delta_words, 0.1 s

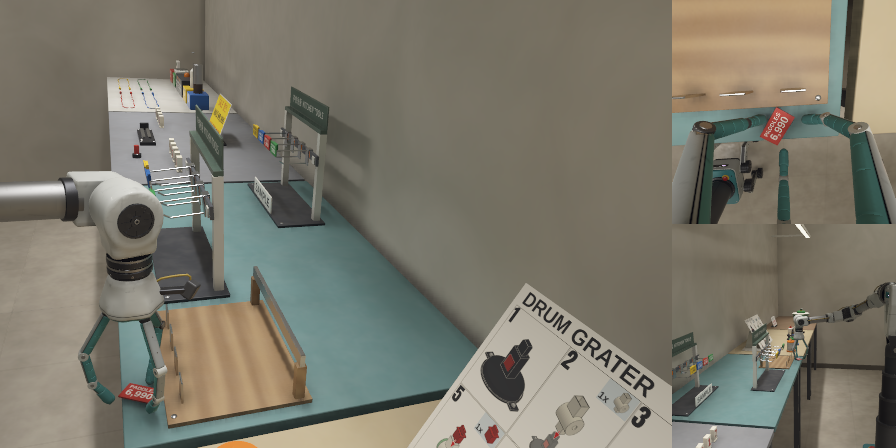R -250 570 686, 1 100 -1, -21 -1 -98, 62, tips 0 -37 200, 32 19 199, -33 18 199. Base. Camera 589, 3 37 93, 100 -9 0

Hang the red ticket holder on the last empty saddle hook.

R down 6 tipaway 0 close 1t500500500i500500500m500500500 B500500500
